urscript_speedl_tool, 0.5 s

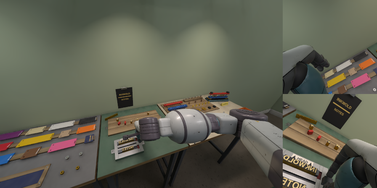R -12 527 389, -2 100 4, -16 -4 99, 4, tips 21 40 154, 24 74 155, 9 54 88. L -508 119 182, 0 100 0, 35 0 -94, 119, tips 22 14 152, 30 -130 154, 6 -130 154. Camera 597, 0 48 88, 100 0 0

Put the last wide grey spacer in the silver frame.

speedl(in_tool([0.044, -0.051, 0.002, 0.20, -0.05, -0.01]), a=5) # right
rq_move(255) # right
set_thumb([0.000, 0.000, 0.000]) # right
set_index([0.000, 0.000, 0.000]) # right
set_middle([0.000, 0.000, 0.000]) # right
speedl(in_tool([0.000, 0.000, 0.000, 0.00, 0.00, 0.00]), a=5) # left
rq_move(0) # left
set_thumb([0.000, 0.000, 0.000]) # left
set_index([0.000, 0.000, 0.000]) # left
set_middle([0.000, 0.000, 0.000]) # left
